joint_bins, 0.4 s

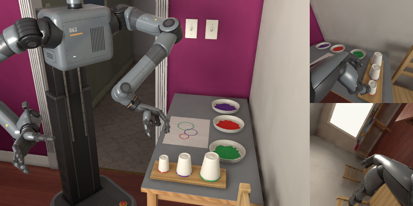R joints -43 52 -11 115 -77 -46 -129, 419 -409 251, 98 17 5, 18 -95 -25, 96, tips 17 -13 122, 29 106 123, 6 107 125, -18 107 121. L joints 84 29 -103 100 -139 93 6, 512 46 168, 57 -18 -80, -31 -95 0, 60, tips 17 -8 124, 27 -84 125, 6 -85 124, -13 -40 66. Torso joints 771. Base. Camera 1260 -703 813, -64 63 -44, 70 71 0

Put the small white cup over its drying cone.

done
